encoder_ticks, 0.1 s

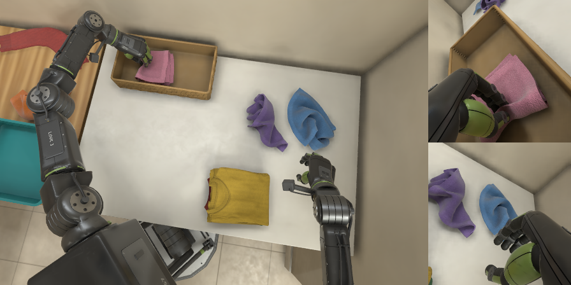R joints 98 25 -99 79 87 -50 26, 599 -33 153, -4 6 -100, 84 54 0, 33, tips 15 23 124, 21 71 125, 4 71 125, -12 71 121, -27 73 109. L joints 36 78 -39 43 126 -78 -92, 387 641 40, 6 -2 -100, -72 70 -6, 2, tips 16 -40 124, 22 -57 127, 5 -56 126, -13 -49 123, -27 -50 110. Torso joints 350. Base. Camera 340 79 897, 11 16 -98, 82 -57 0
3162,2335,922,2946,3035,1475,2341,33,15,23,124,21,71,125,4,71,125,-12,71,121,-27,73,109,2461,2940,1600,2538,3485,1160,1004,2,16,-40,124,22,-57,127,5,-56,126,-13,-49,123,-27,-50,110,350,0,0,2048

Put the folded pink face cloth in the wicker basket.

3162,2335,922,2946,3035,1475,2341,33,15,23,124,21,71,125,4,71,125,-13,71,121,-27,73,109,2460,2942,1598,2535,3478,1159,1002,0,23,-84,94,18,-26,110,5,-41,118,-13,-48,122,-27,-49,110,350,0,0,2048
